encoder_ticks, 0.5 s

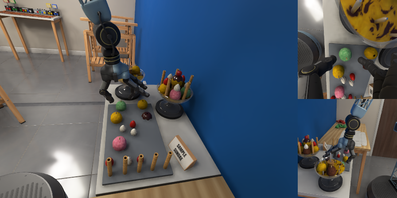R joints -19 42 -11 117 14 12 11, 670 83 79, 17 -4 -98, 96 -23 17, 64, tips 0 -45 175, 30 124 157, 0 43 178, -30 121 160. Torso joints 562. Camera 508 -415 462, 44 68 -59, 88 -46 12
1837,2529,1924,3380,2213,2190,2171,64,0,-45,175,30,124,157,0,43,178,-30,121,160,562

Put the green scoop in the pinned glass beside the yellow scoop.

1852,2570,1942,3371,2218,2156,2167,28,0,-36,177,30,125,157,0,31,178,-30,125,156,562
